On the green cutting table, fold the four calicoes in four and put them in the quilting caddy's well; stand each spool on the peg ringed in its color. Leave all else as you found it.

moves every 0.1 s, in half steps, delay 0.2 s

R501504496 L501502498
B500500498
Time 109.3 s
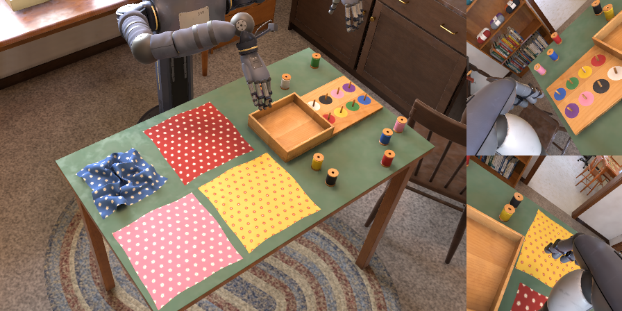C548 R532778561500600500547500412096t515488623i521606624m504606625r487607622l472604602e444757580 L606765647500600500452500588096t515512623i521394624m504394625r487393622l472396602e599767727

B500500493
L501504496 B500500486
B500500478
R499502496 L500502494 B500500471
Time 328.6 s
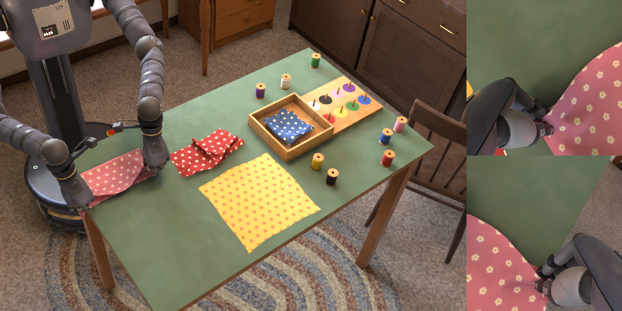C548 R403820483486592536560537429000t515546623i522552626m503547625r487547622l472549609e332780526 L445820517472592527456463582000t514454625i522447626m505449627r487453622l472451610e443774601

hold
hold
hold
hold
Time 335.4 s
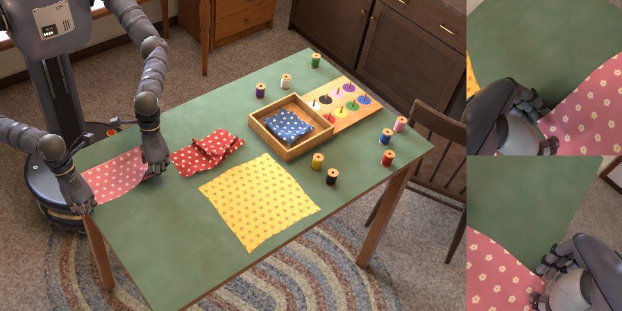C548 R405817481492596527562526426025t515527624i521567625m504566625r487567621l473569609e329782526 L446818515478596518454474585025t515473624i521434625m504433625r488433621l472431609e447777605

R507482492490492492500t500487500i500513500m500513500r501511500l500513500 L507480492491508495500
R502488494491486490500r500511500 L508484496495514496500
R498488493491482490500r500508500 L514482503497518497500i500498500r500498500
R496484488491482490500i500502500 L520476509497518497500
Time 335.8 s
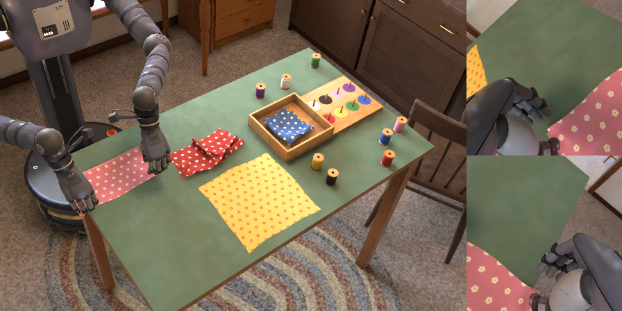C548 R406813479497598519565516426034t515522624i521572625m504572625r487572621l472575610e326781525 L448813513484598511455483588032t515477624i521430625m504430625r488429621l472427610e449776607

R493480483491482490500 L528476516497518497500
R491482482492482493500 L531478519497518497500
R489484477490484492500 L535480521497518497500
R488486475491484490500 L537482521497518497500
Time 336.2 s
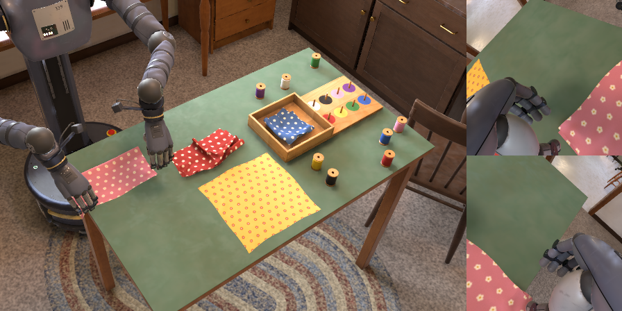C548 R405809477502599512575506434050t515514624i521579625m504579625r487579621l472582609e321782524 L451807516488599510466487593035t515478624i521428625m504429625r488428621l472426609e454775610

R484490473491482490500 L537484521497520497500
R484492473492482491500 L537486521497518497500
R486494474492482491500 L539488522496518499500
R484494471491484490500 L540488524496518499500
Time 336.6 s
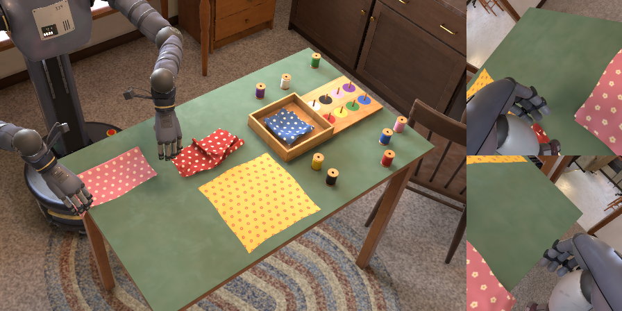C548 R403805473507600506582498443050t515514624i521579625m504579625r487580621l472582609e317782524 L458803520492599509477490597035t515478624i521428625m504429625r488427621l472426609e459774616

R484494471490484492500 L538488524497518497500
R484494471490482492500 L539488522497518497500
R486494472491482490500 L537490521497518497500
R488498475491482490500 L534492518497518497500
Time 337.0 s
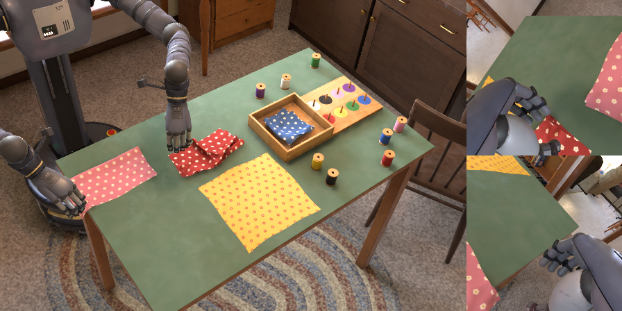C548 R399803467513599500589488456050t515514624i521579625m504579625r487580621l472582609e314782523 L466799527496600506492493599035t515478624i521428625m504429625r488427621l472426609e464774621

R490500480491484490500 L527494514497518497500
R493502485492484493500 L520498509497518497500
R497502490496490494500
R502502494499496497500 L505502498
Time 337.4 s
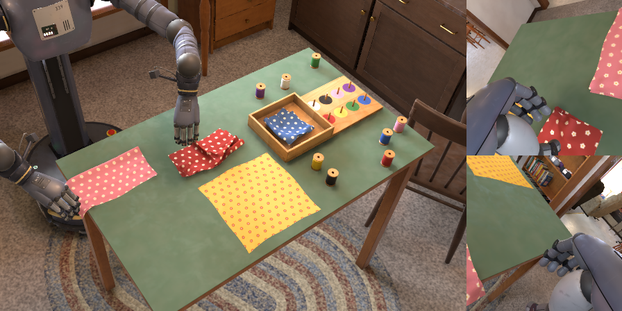C548 R396801463521598495593479469050t515514624i521579625m504579625r487580621l472582609e312782523 L473797531499600504505496600035t515478624i521428625m504429625r488427621l472426609e467773625

hold
hold
L501504496
R501504496 L501504498
R501504498 L500504500 B502500500
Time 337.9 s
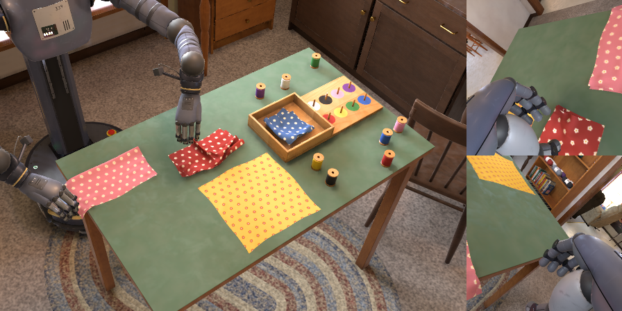C548 R395801462523597494593476474050t515514624i521579625m504579625r487580621l472582609e312782523 L474796532500600503510497599035t515478624i521428625m504429625r488427621l472426609e467773626

R497504501 L499502502 B504500500
R497504503 L499504502e514498526 B505500500
R497506503 L498504506 B506500500
R494504506 L495502509 B507500500
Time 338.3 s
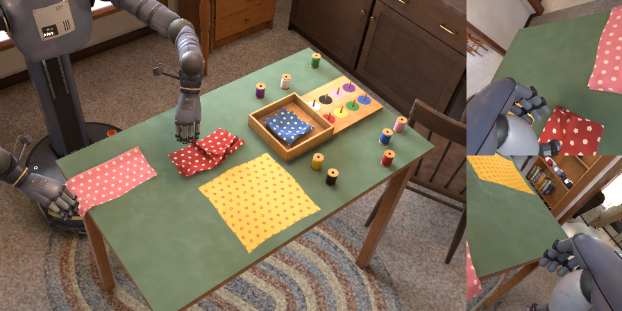C548 R395801462523597494593476474050t515514624i521579625m504579625r487580621l472582609e311782523 L474796532500600503510497599035t515478624i521428625m504429625r488427621l472426609e468774626

R492502510 L492504510 B508500500
R492504512 L492504512 B509500500
R490504511 L491504514 B511500500
R489504513 L490504516 B512500499
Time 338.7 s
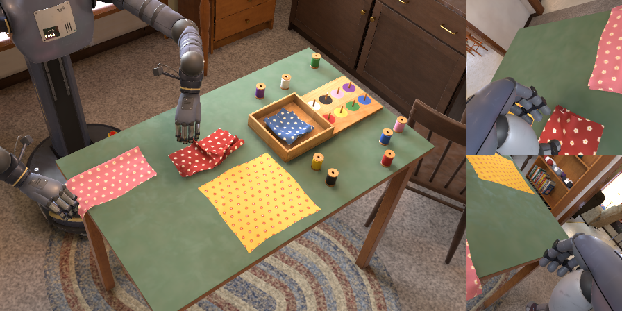C548 R395801462523597494593476474050t515514624i521579625m504579625r487580621l472582609e310784521 L474796532501600503510497599035t515478624i521428625m504429625r488427621l472426609e471774627

R488504515 L488504515 B513500499
R488504517 L488504517 B513500500
R485504520 L487504521 B514500500
R484504522 L486504523 B515500500
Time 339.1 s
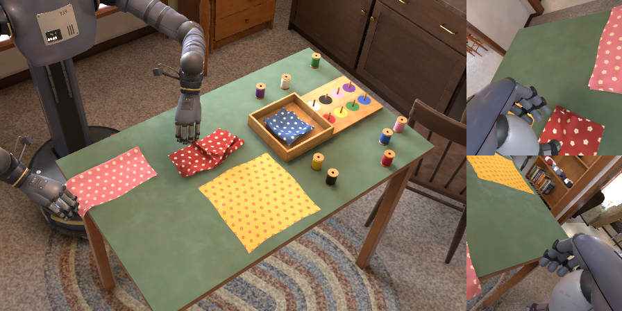C548 R395801462523597493593476473050t515514624i521579625m504579625r487580621l472582609e308785518 L474796532501600503510497599035t515478624i521428625m504429625r488427621l472426609e476776626

R484502522 L484502522 B516500500
R485502520 L484502522 B517500501
R486504523 L487504525 B518500502
R488504523 L487504525 B518500501
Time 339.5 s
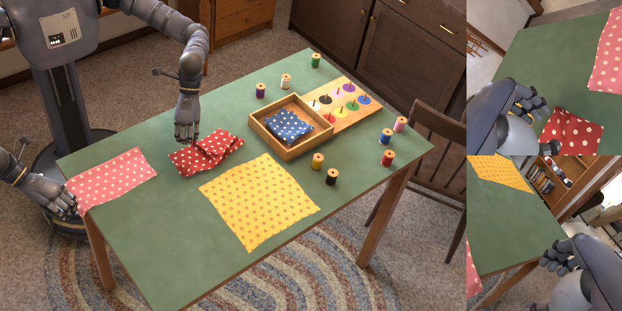C548 R394801462523597493593476473050t515514624i521579625m504579625r487580621l472582609e305787515 L473796532501600503510497599035t515478624i521428625m504429625r488427621l472426609e481777626

R485504525 L485504526 B518500500
R475502530 L475502530 B519500498
R467496535 L469496534 B517500498
R469494534e461490510 L472494533 B516500498
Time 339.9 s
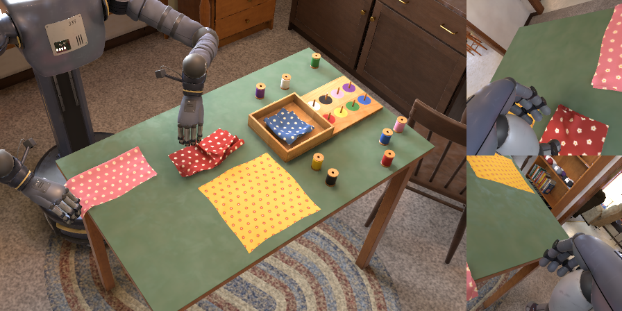C548 R397803460523597494594477473050t515514624i521579625m504579625r487580621l472582609e302788511 L476798531500600504510496599035t515478624i521428625m504429625r488427621l472426609e487779626

R480500529 L478502528 B515500499
R488506523 L485506525 B516500500
R490506524 L489506526 B516500500
R487502525 L486502527 B515500500
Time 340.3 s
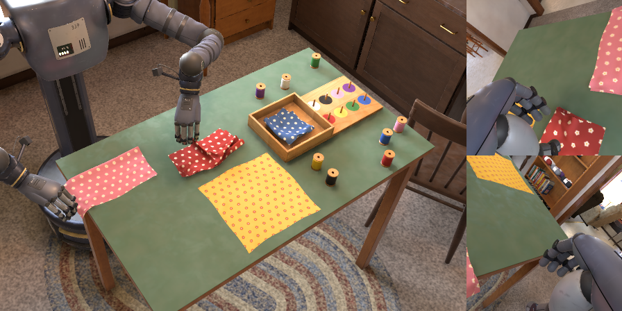C548 R395801461523597493593476473050t515514624i521579625m504579625r487580621l472582609e297787508 L474796531501600503510497599035t515478624i521428625m504429625r488427621l472426609e492780625

R483500526 L483502526 B514500500
R481502523 L481500523 B514500500
R485502520 L485502520 B514500499
R489504520 L489504520 B513500499
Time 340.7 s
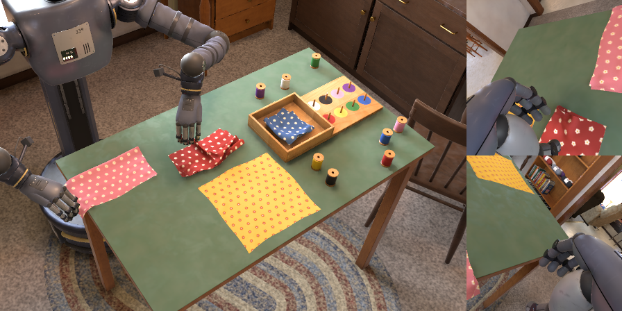C548 R396801461523597493593476473050t515514624i521579625m504579625r487580621l472582609e296786505 L474797532500600503510497599035t515478624i521428625m504429625r488427621l472426609e497781624

R489502520500498500500 L489504520 B512500500
R489502520 L488502517 B510500500
R490500516 L488500515 B509500500
R490502511 L491502514 B508500500
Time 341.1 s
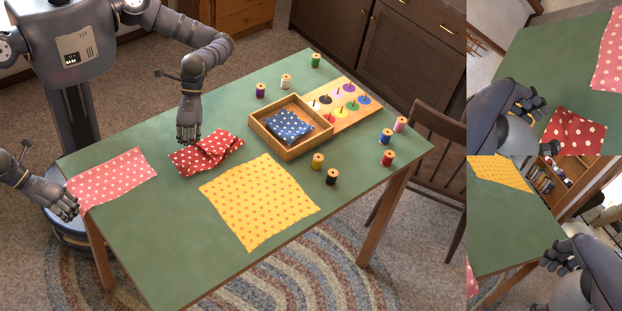C548 R396802461523597494593476474050t515514624i521579625m504579625r487580621l472582609e294785503 L475797531500600503510497599035t515478624i521428625m504429625r488427621l472426609e501781623

R492502510 L492502512 B507500500
R495502509 L495502509 B506500500
R495502509 L496502507 B505500500
R496502505 L496502505
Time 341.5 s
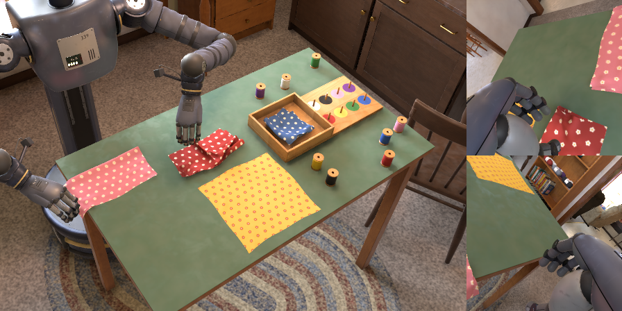C548 R396802461523597494593476474050t515514624i521579625m504579625r487580621l472582609e293784501 L475797531500600503510497599035t515478624i521428625m504429625r488427621l472426609e503781622

R497502503 L497502503 B501500500
hold
hold
hold
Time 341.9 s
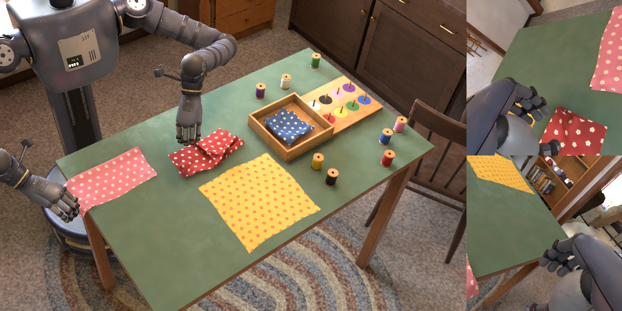C548 R396802461523597494593476474050t515514624i521579625m504579625r487580621l472582609e293783501 L475797531500600503510497599035t515478624i521428625m504429625r488427621l472426609e504781621

R496504501501494492500t500497500i500503500m500503500r500503500l500503500 L502502501500504500500t500503500i500497500m500497500r500497500l500496500
R490508503502486482500t500492500i500508500m500508500r500508500l500508500 L504502501500506500500
R486510504503484478500 L505500504500508500500
R484512505503484480500 L507500504498508499500
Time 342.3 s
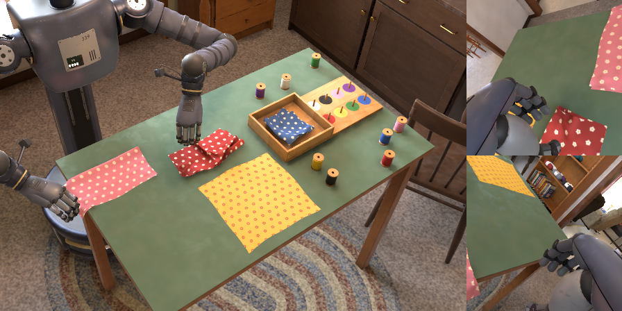C548 R396802461527596495593472477053t515513624i521581625m504581625r487581621l472584609e292783501 L475797531500600503512497599037t515479624i521427625m504427625r488426621l472424610e504781621

R481516506503484480500 L509500503498508499500
R480518508503484480500 L511502504499508502500
R478522509503486478500 L513500505499508502500
R476524513503484478500 L515500505500508500500
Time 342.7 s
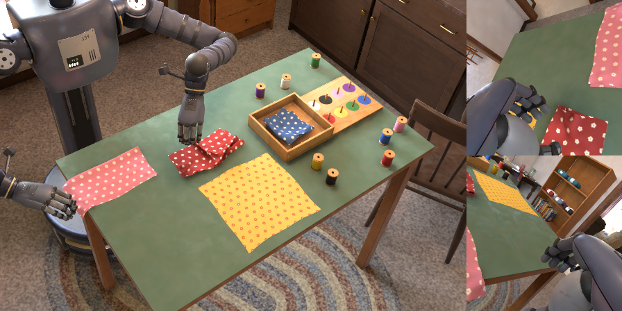C548 R392804463542591501590458487066t515506624i521587625m504587625r487587621l473589609e287785506 L477796532501600503518497598040t515481624i521425625m504426625r488425621l472422609e504781623

R478526514503484480500 L514500507500508500500
R480526514503484480500 L514500507498508499500
R484526516503484480500 L514500507498508499500
R486526516503484480500 L514500507500510500500
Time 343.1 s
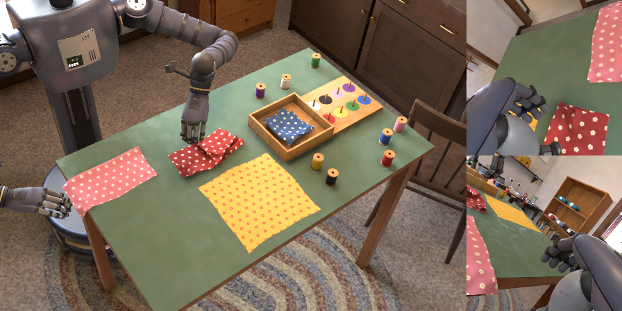C548 R389808465554584507584446495066t515506624i521587625m504587625r487587621l473589609e285792513 L479796533500600503523497597040t515481624i521425625m504426625r488425621l472422609e504780625

R486526516503484480500 L515502505499510502500
R487530519503484480500 L515502505499508502500
R489530520503484480500 L514500507500508500500
R492528518503484480500 L514500507500508500500
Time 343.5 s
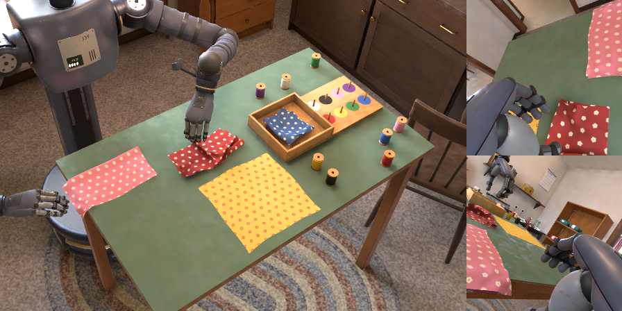C548 R385813469566573517574432504066t515506624i521587625m504587625r487587621l473589609e288802518 L483796534500600501530499595040t515481624i521425625m504426625r488425621l472422609e505780627

R492528516503484480500 L514500507498508499500
R494528517503484480500 L513500506500508500500
R495528520503484480500 L513500506500508500500
R497528520503484480500 L514500507500508500500
